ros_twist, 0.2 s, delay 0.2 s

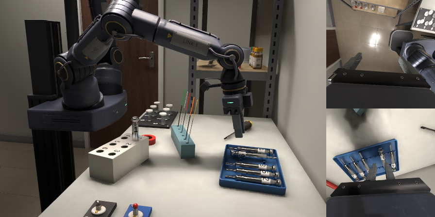R 637 -370 96, 20 3 -98, 32 94 9, 23. L 151 469 457, 0 0 -100, 0 -100 0, 110. Base. Camera 508 -1163 362, -12 96 -25, 99 13 0

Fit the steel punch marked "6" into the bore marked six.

right_twist: {linear: {x: 0.029, y: 0.006, z: -0.040}, angular: {x: -0.18, y: -0.16, z: 0.21}}
right_gripper: {position: 0.023}
left_twist: {linear: {x: 0.000, y: 0.002, z: -0.001}, angular: {x: 0.00, y: 0.00, z: 0.00}}
left_gripper: {position: 0.110}
cmd_vel: {linear: {x: 0.000, y: 0.000}, angular: {z: 0.00}}
